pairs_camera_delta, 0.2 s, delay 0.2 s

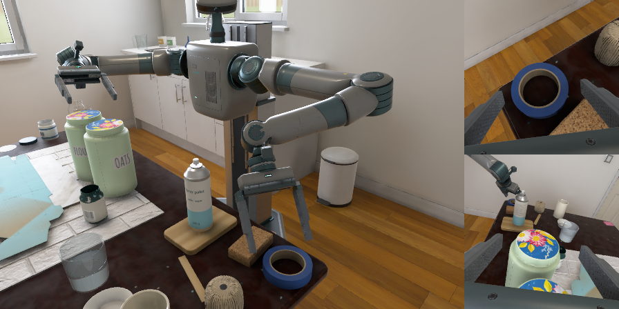R -451 -186 1041, 55 64 -54, -79 18 -59, 128. L 112 200 745, 21 95 -25, -96 14 -25, 128. Camera 562, -2 -91 -42

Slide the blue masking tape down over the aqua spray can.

R: position x=+0 y=+0 z=+0 rotation rx=-0.1 ry=+0.0 rz=+0.0 | L: position x=+1 y=+2 z=+2 rotation rx=+0.0 ry=-0.1 rz=-0.1
